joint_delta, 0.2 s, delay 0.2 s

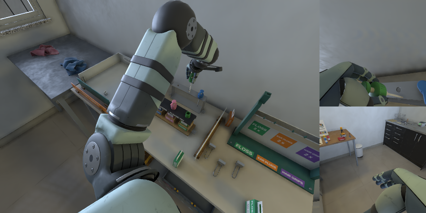R joints 168 7 18 92 84 -34 83, 468 -372 1325, 64 -26 -73, -57 -79 -21, 81, tips 13 -10 103, 18 89 104, 3 90 105, -11 90 102. L joints 135 20 -6 87 34 -12 23, 551 476 1036, -1 0 -100, -48 -88 1, 24, tips 13 -20 105, 18 -57 105, 4 -57 106, -10 -51 102. Torso joints 787. Base. Head 58 50. Camera 95 67 1515, 34 54 -77, 85 -53 0

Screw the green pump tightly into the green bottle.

R499500500500499501501500 L624464557744574569613485t501483495i500509497m500507498r500500500 B500500500
